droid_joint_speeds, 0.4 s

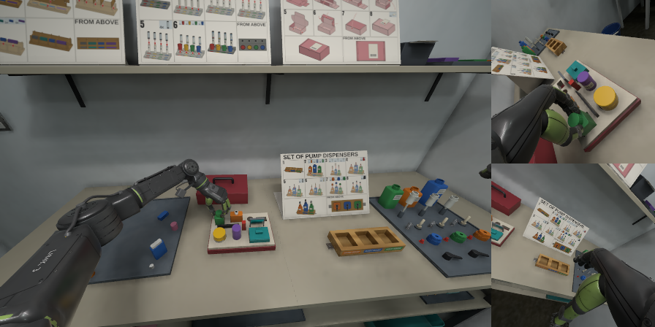R joints 120 72 -58 113 -81 115 -137, 334 -336 463, -1 0 -100, 100 0 -1, 96, tips 15 -12 123, 21 106 124, 4 106 125, -13 107 122, -28 104 102. L joints 74 37 -76 58 113 -74 -75, 567 207 87, 0 -1 -100, -2 100 -1, 19, tips 16 -29 124, 24 -62 125, 6 -64 126, -10 -42 56, -22 -42 51. Torso joints 462. Base. Head 10 30. Camera 112 14 605, 85 15 -51, 17 -99 0

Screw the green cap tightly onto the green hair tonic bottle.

[0.00, 0.00, 0.00, 0.00, 0.00, 0.00, 0.00, 0.00, 0.000, 0.000, 0.000, 0.000, 0.000, 0.000, 0.000, 0.000, 0.000, 0.000, 0.000, 0.000, 0.000, 0.000, 0.000, 0.01, -0.05, 0.02, -0.10, 0.01, -0.12, -0.19, 0.95, -0.003, 0.003, -0.001, 0.000, 0.000, 0.000, 0.000, 0.000, 0.000, 0.000, 0.000, 0.000, 0.000, 0.000, 0.000, 0.000, 0.000, 0.000, 0.000, 0.00, 0.00]
